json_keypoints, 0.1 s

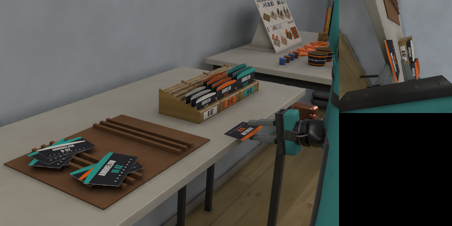R 347 -415 5, 98 -7 -19, 19 -1 98, 30. Camera 16 602 430, 48 -81 -34, -86 -51 2
{"arm": {"points": [229.5, -406.6, 28.2, 342.2, -414.7, -19.3, 351.7, -415.2, 30.0]}}

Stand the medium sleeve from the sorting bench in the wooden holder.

{"arm": {"points": [232.4, -407.4, 21.0, 349.5, -415.8, -5.6, 352.3, -415.9, 14.4]}}
